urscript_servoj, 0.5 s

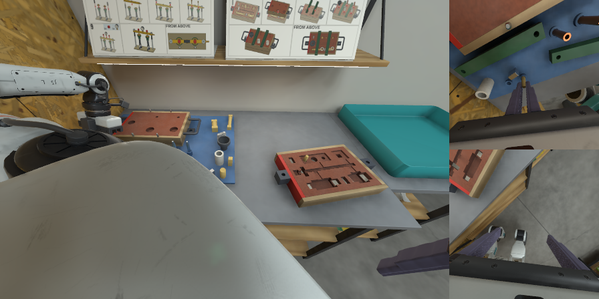R joints 104 41 -84 122 -73 97 -98, 346 -138 167, 0 0 -100, 0 -100 0, 128. L joints 65 133 -92 102 -77 91 -1, -2 598 55, -34 -22 -91, 55 -83 -1, 11. Torso joints 298. Base. Head 52 46. Camera 119 64 469, 43 55 -71, 79 -61 0
servoj([1.8153, 0.7215, -1.4721, 2.1341, -1.2747, 1.6873, -1.7022]) # right
rq_move(0) # right
servoj([1.1400, 2.3288, -1.6106, 1.7746, -1.3514, 1.5877, -0.0167]) # left
rq_move(234) # left
set_torso([0.298])
set_base([0.000, 0.000, 0.0000])
set_head([0.9139, 0.7954])

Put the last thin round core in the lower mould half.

servoj([1.8146, 0.7208, -1.4728, 2.1338, -1.2756, 1.6868, -1.7021]) # right
servoj([1.0918, 2.3129, -1.3708, 1.8798, -1.2006, 1.7262, 0.2630]) # left
rq_move(255) # left
set_base([0.000, 0.000, -0.0002])
